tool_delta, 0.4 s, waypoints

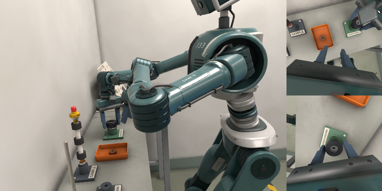R -174 382 950, 1 100 -4, -82 -2 -57, 58. L -85 305 812, -34 93 17, 43 0 90, 42. Base. Camera 441, -2 26 96, 100 8 0

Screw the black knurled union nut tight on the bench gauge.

R500499500502502397500 L500500500 B500500500
